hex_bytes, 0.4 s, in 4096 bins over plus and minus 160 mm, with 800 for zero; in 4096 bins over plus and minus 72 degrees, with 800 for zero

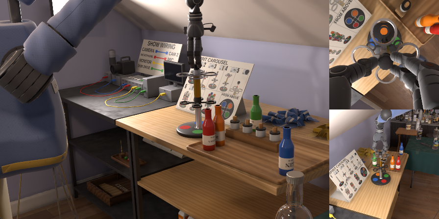R 118 353 1953, 0 100 0, -25 0 -97, 22, tips 0 -23 176, 15 22 178, -15 23 179. Base. Camera 663, -2 27 96, 100 6 0

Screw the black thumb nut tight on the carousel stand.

8178088037FC803D19F3B8007DD80B80080D80780081A803800800800
